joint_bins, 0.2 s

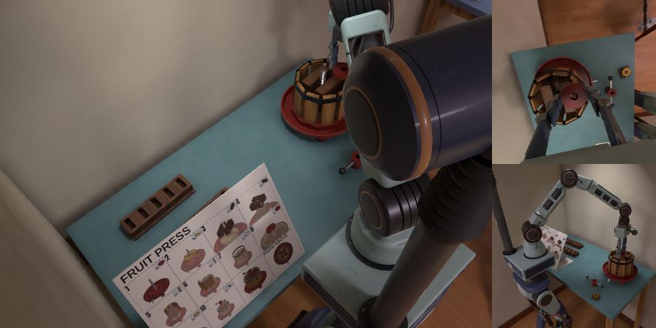R joints 21 39 -27 90 20 55 30, 445 -351 1010, -1 -1 -100, -99 -11 1, 57. Torso joints 424. Base. Camera -132 437 1919, 47 -33 -82, -65 -75 -7

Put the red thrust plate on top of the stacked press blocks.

121 134 130 115 129 134 139 88 128 128 128 128
